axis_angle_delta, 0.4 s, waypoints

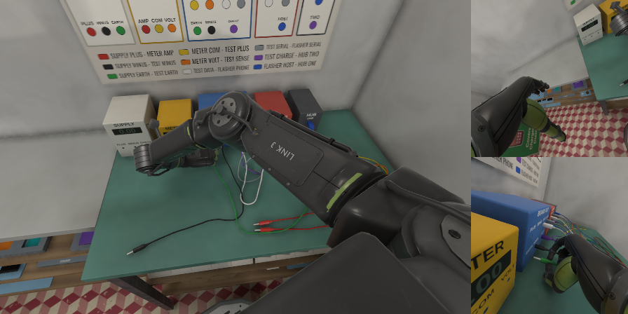R 549 -204 26, 29 -48 -83, -36 -85 37, 0, tips 18 36 106, 21 56 108, 7 45 63, -10 43 56, -22 42 51. L 332 328 258, 0 0 -100, -100 0 0, 96, tips 15 12 123, 21 -106 124, 4 -106 125, -13 -107 122, -28 -104 102. Base. Head -29 49. Camera 90 -35 576, 57 -32 -76, -49 -87 0

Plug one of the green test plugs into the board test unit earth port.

right position: 0.6 -0.4 -0.1; rotation: -0.08 0.05 -1.00 0.6; thumb: 0.1 0.8 -0.4; index: 0.0 -0.9 -0.5; middle: 0.0 0.0 -0.1; ring: 0.0 0.0 0.0; little: 0.0 0.0 0.0
left position: 0.0 0.0 0.0
base: 0.0 0.0 0.0
